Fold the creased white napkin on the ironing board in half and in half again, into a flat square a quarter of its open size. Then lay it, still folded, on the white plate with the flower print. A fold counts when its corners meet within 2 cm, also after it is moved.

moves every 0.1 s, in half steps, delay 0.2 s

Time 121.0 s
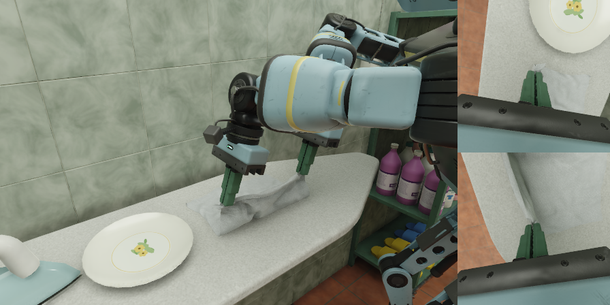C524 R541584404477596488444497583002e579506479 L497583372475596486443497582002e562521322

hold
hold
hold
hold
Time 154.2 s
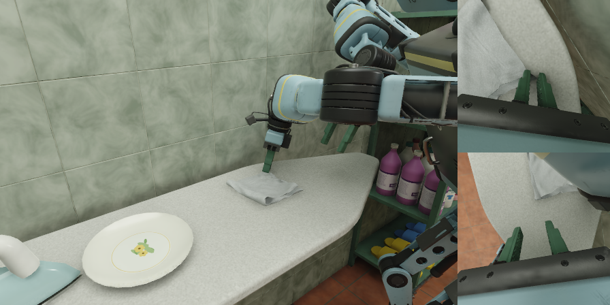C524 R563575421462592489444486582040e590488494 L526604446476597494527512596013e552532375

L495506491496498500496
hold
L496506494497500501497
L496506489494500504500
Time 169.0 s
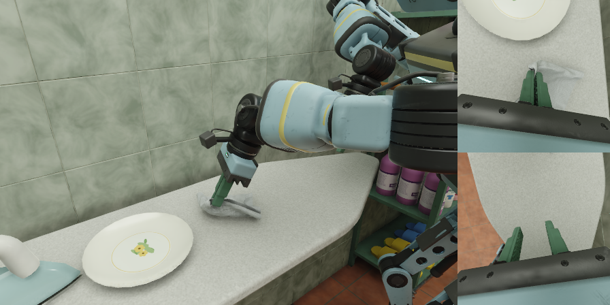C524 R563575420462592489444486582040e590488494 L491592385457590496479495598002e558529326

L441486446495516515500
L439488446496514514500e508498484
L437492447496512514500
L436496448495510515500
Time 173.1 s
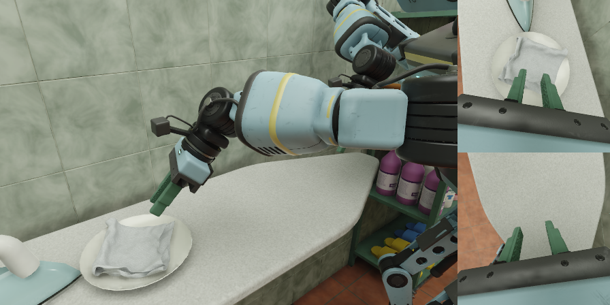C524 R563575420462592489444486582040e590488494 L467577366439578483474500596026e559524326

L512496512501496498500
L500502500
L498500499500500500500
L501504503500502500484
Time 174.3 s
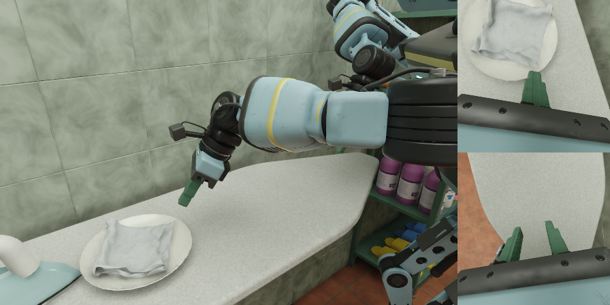C524 R563575420462592489444486582040e590488494 L474589379449586497495500600000e557529328

L500500500
hold
hold
hold
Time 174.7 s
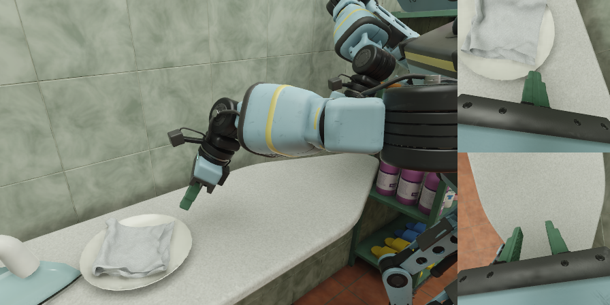C524 R563575420462592489444486582040e590488494 L474590380450587498497500600000e557530328

L489508495511500501500
L476516491524500500500
L471520487529500500500
L471516487528502502500
L472516489528502502500
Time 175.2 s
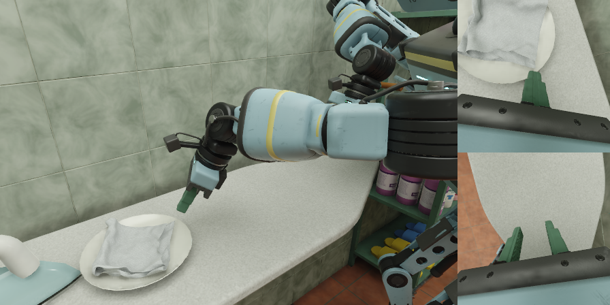C524 R563575420462592489444486582040e590488494 L471592379450586508497489599000e558534326

L474518490526500501500
L482522492517500501500
L489524495506500501500
L496522498e497504505
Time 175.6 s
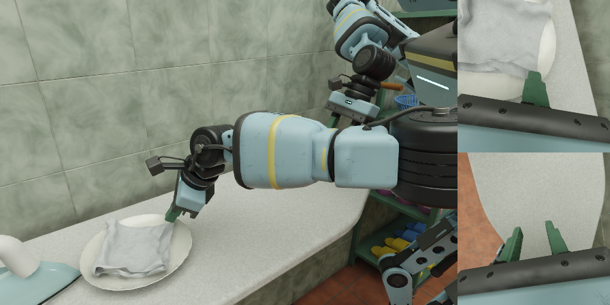C524 R563575420462592489444486582040e590488494 L465596376449583524497470595000e559540324

L497518501
L496510500
L491506500
L489506499
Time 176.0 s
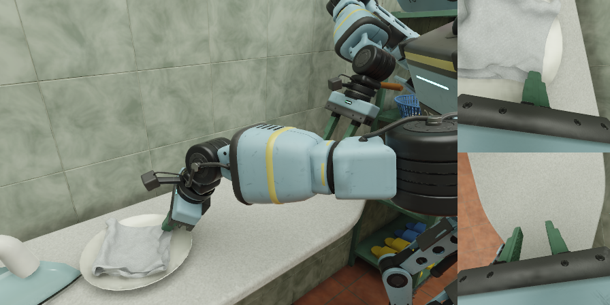C524 R563575420462592489444486582040e590488494 L464600376449582525497469595000e559541325

L489504499
hold
L497502501
hold
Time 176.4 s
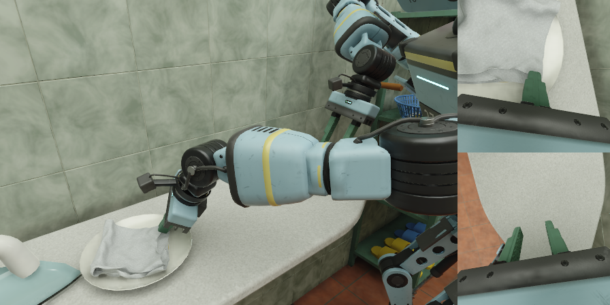C524 R563575420462592489444486582040e590488494 L462601375449582525497469595000e558542327

hold
L499494502
L502482501
L504468502
L510462502498500499500
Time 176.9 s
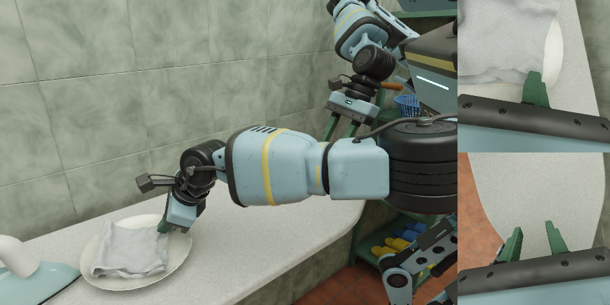C524 R563575420462592489444486582040e590488494 L462600376449582525498469595000e558541327

L520464505488500501500
L527466508478498505500
L530468512473498505500
L530470512472498504500
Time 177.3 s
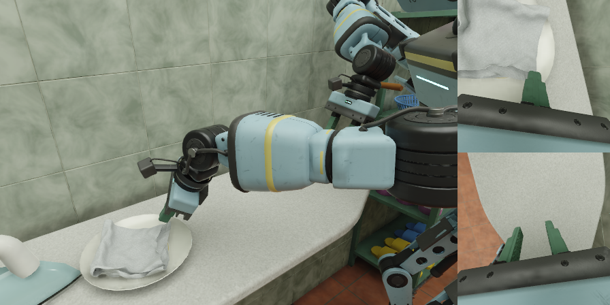C524 R563575420462592489444486582040e590488494 L465592376449583520498475597000e559535325

L530470512472500504500e497460512
L526470510473500505500
L517480506485500504500
hold
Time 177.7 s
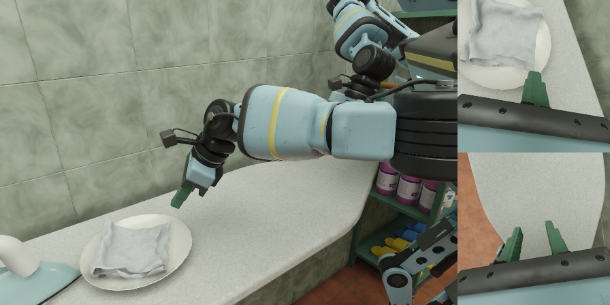C524 R563575420462592489444486582040e590488494 L471586379445583503498495600000e558527326

hold
hold
L472508474498496504500
L446514446498494508500
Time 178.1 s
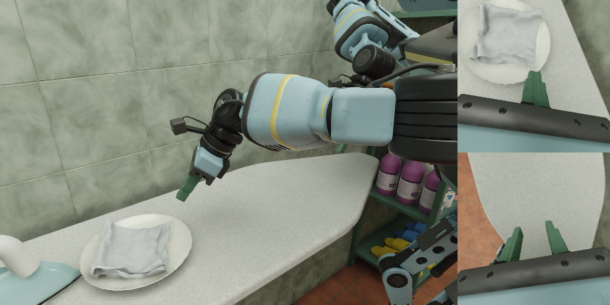C524 R563575420462592489444486582040e590488494 L473584379444583499497500600000e558527326

L434518432499494511500
L434518432499494511500
L436518433499492511500
L439516437499494511500
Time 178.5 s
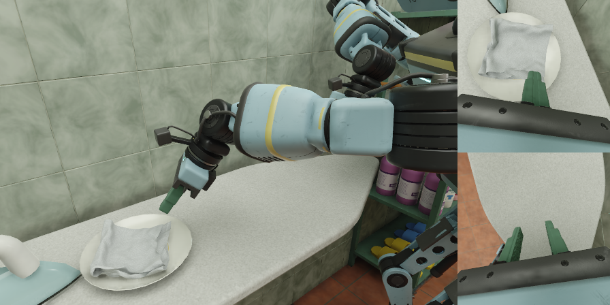C524 R563575420462592489444486582040e590488494 L462587368439579496494500600000e558531327

L449512448499496511500
L462508463498496508500
L481506480
hold
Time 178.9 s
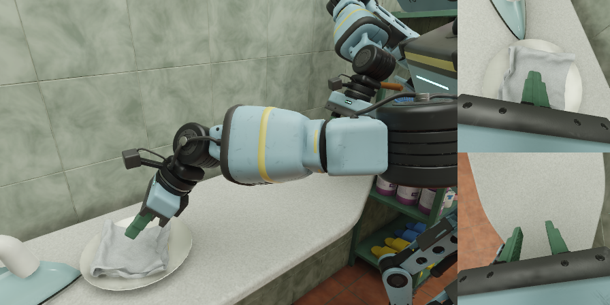C524 R563575420462592489444486582040e590488494 L450590356434575493489500599000e556536331

L500500500
hold
L496500498500498500500
L489508491500488500500
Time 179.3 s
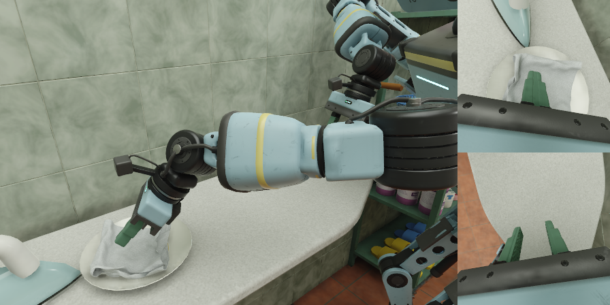C524 R563575420462592489444486582040e590488494 L448591354434574492489500599000e556537331

L482518483500480500500
L478524481500476500500
L479522479500476500500
L488530488500484500500
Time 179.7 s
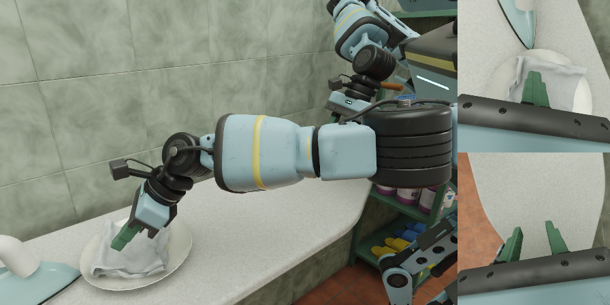C524 R563575420462592489444486582040e590488494 L446593352435574486479500598000e554540339

L497534497
L501532498
L500522500498500499510
L500512500492500498506
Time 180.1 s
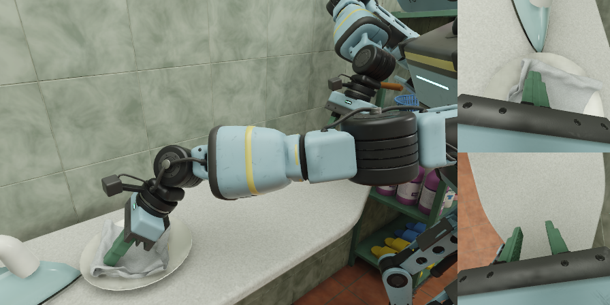C524 R563575420462592489444486582040e590488494 L443600349436574480470500595000e553544345

L501504498485500495500
L503504495479500493500
L502504496481500493510
L503504495485500495500
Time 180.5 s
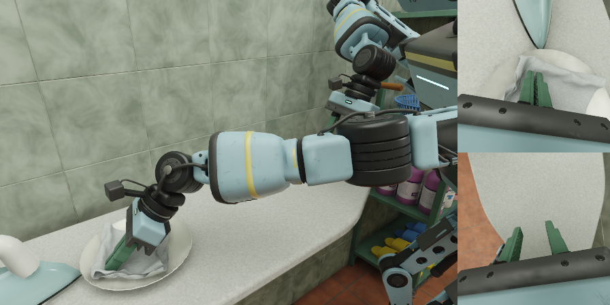C524 R563575420462592489444486582040e590488494 L443601349438574474470508595002e552546351

L503504495489500495508
L503504493491500496500
L503504495493500497506
L504504491495500497500
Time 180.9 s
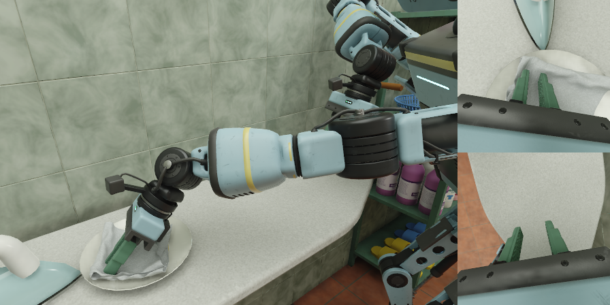C524 R563575420462592489444486582040e590488494 L443600349440573467470518594018e552547357

L503504493495500497507
L502504490
L503506495497500497500
hold
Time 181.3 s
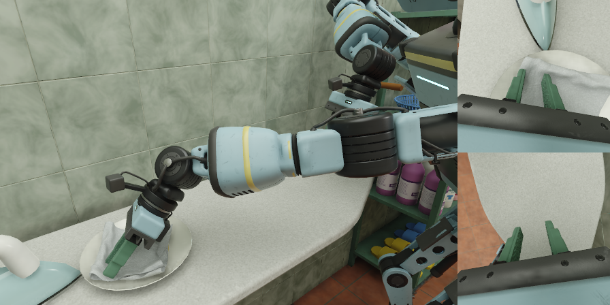C524 R563575420462592489444486582040e590488494 L444600347440572464471522593030e552547357

L502504496
L502492496
L502478496
L502466496
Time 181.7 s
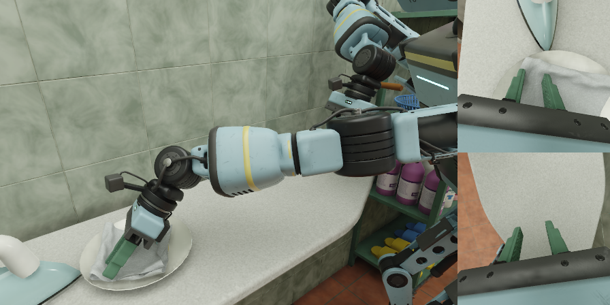C524 R563575420462592489444486582040e590488494 L444600347441572464471523593030e552546356

L500464504500500500490
L492476516508504502500
L484490535516510503481
L482500540520512505500
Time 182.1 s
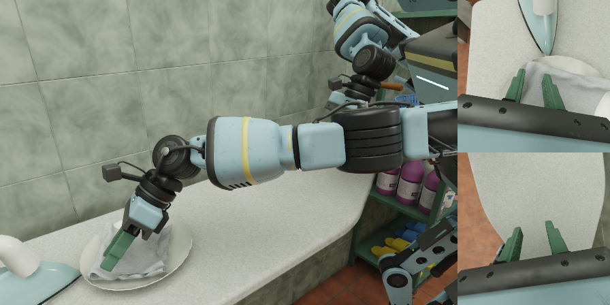C524 R563575420462592489444486582040e590488494 L444593347441572464471523593022e551542353

L483500543520512505490
L483498543522514506500
L485498542520512505500
L492500523512506503500
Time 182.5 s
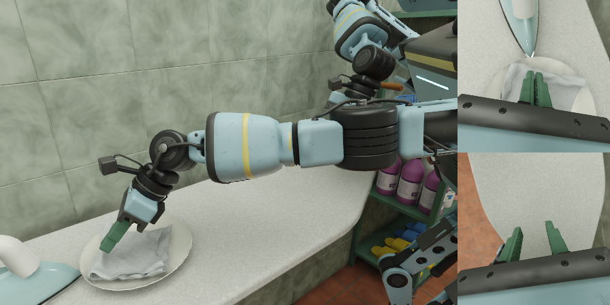C524 R563575420462592489444486582040e590488494 L440592356436575480479508597000e551543357

hold
hold
hold
hold
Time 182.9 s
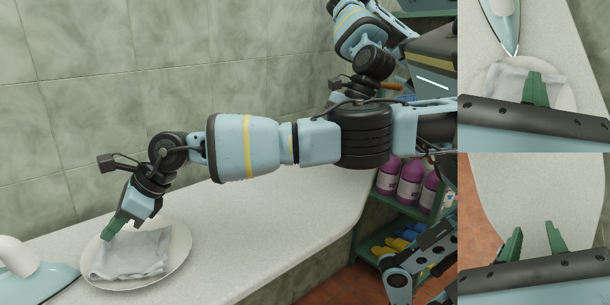C524 R563575420462592489444486582040e590488494 L439592360434574489483500599000e551543359

L506488507500502500510
L516476512e500466428
L524472509501500498500e503458431
L528474511
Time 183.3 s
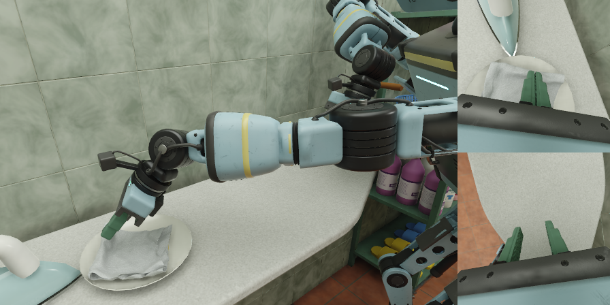C524 R563575420462592489444486582040e590487494 L440590361434574489484500599010e552540351

L526476514501500498519
L537472519502500496500
L561478530501500494523
L577478538501500494500
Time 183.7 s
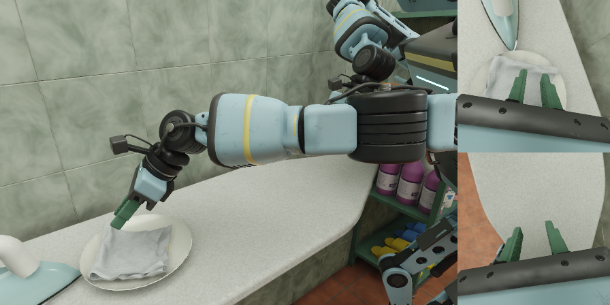C524 R563575420462592489444486582040e590488494 L447585364436576489483500599029e553533341

L580480541501500494517
L578480540501500494500e516466465
L578480540501500494500
L578478540501500494500
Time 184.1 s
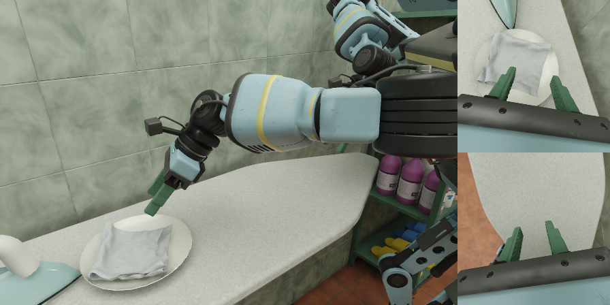C524 R563574420462592489444486582040e590488494 L466579374439579489483500599060e557526330

L580480541501500494500
L558484531503500495500
L526494514
L505500504
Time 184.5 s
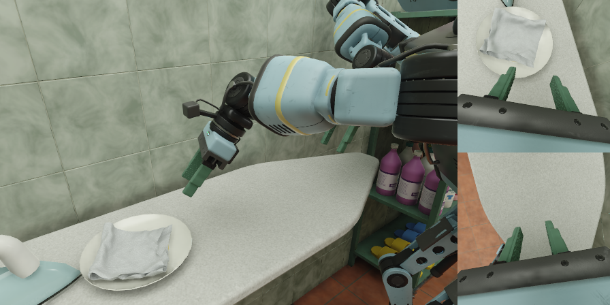C524 R563575420462592489444486582040e590488494 L480576381442581490483500599060e559521326

hold
hold
hold
L500500500
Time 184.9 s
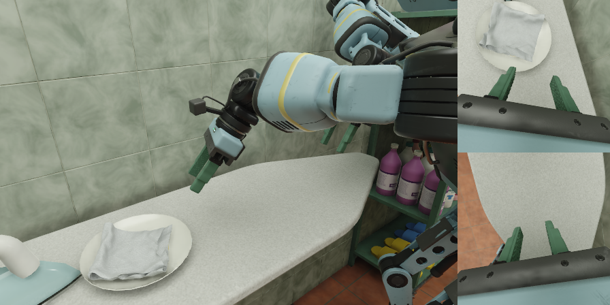C524 R563575420462592489444486582040e590488494 L480576381442581490483500599060e559521326

hold
hold
hold
hold
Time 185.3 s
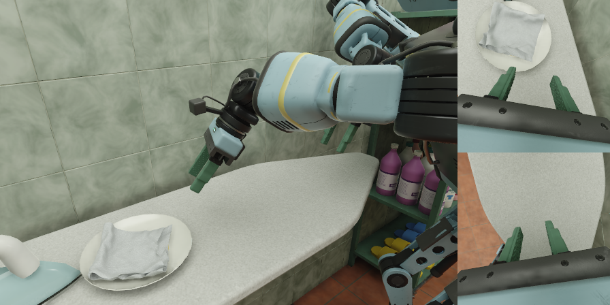C524 R563575420462592489444486582040e590488494 L480576381442581490483500599060e559521326

hold
hold
hold
hold
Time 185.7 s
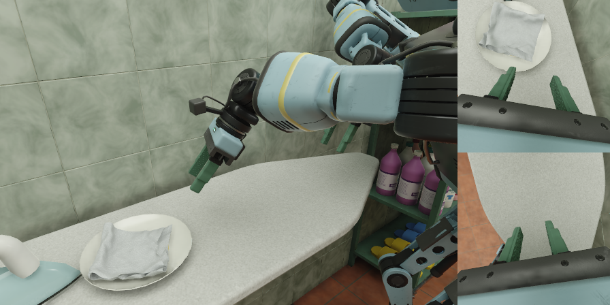C524 R563575420462592489444486582040e590488494 L480576381442581490483500599060e559521326

done
